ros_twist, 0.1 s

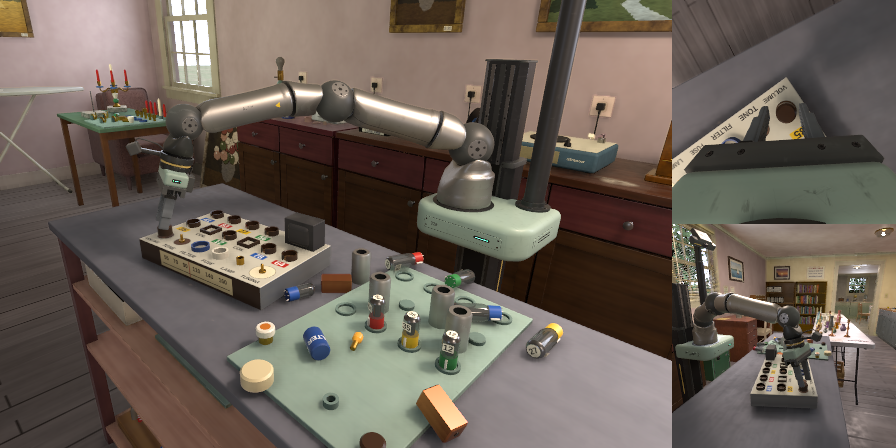R 736 -358 92, 29 -10 -95, -33 -94 0, 42. Base. Camera 1118 555 460, -67 -65 -37, -70 71 2

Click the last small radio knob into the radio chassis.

twist: {linear: {x: 0.025, y: 0.217, z: 0.063}, angular: {x: 0.05, y: -0.11, z: 0.16}}
gripper: {position: 0.046}
cmd_vel: {linear: {x: 0.000, y: 0.000}, angular: {z: 0.00}}
